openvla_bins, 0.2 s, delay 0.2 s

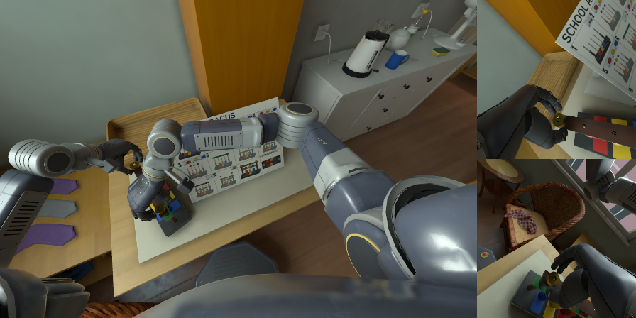R -227 140 501, 0 54 84, -75 56 -36, 32, tips 15 23 124, 24 70 125, 6 70 125, -10 40 66, -22 39 60. L -347 19 579, 0 54 84, -22 82 -53, 32, tips 15 -23 124, 24 -70 125, 6 -71 125, -10 -40 66, -21 -39 59. Base. Head -11 57. Camera 689, 0 -54 -84

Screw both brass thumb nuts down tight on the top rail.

128 128 128 129 142 150 56 129 133 127 128 123 128 128 123 127 128 128 128 128 128 128 128 128 128 128 142 150 50 128 123 127 128 133 128 128 132 128 128 128 128 128 128 128 128 128 128 128 128
